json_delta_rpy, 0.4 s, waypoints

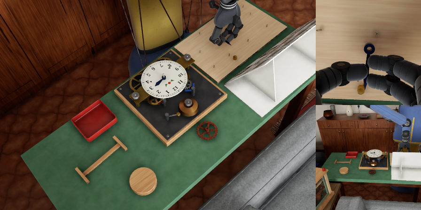R 582 41 878, 0 0 -100, -28 96 0, 0, tips 0 -13 158, 15 8 160, -15 8 160. Camera 1396 -489 1929, -52 13 -84, 39 91 -10

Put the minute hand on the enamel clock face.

{"arm": {"position": {"x": 50.5, "y": -124.2, "z": 56.6}, "rotation": {"roll": -0.2, "pitch": 0.1, "yaw": 1.2}, "thumb": {"thumb_x": 0.0, "thumb_y": 1.5, "thumb_z": -0.8}, "index": {"index_x": 0.0, "index_y": -1.0, "index_z": -1.2}, "middle": {"middle_x": 0.0, "middle_y": -1.6, "middle_z": -1.0}}}
